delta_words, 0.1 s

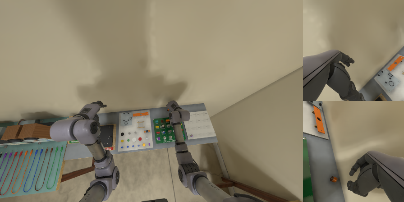R 172 826 333, 21 93 31, -67 -10 74, 5, tips 15 32 123, 22 60 124, 5 44 73, -11 40 66, -27 37 59. L -290 557 178, -7 100 6, -5 6 -100, 96, tips 15 12 123, 26 -105 124, 5 -106 125, -16 -106 122, -40 -102 103. Base. Head -6 64. Camera 930, 0 90 43, 100 0 0

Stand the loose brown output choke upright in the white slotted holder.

R left 7 down 26 away 11 tipaway 2 ccw 7 tipright 1 open 10t499493502i501508502m500500501r500500501l500500501 L right 0t500500500l500500500 B500500500
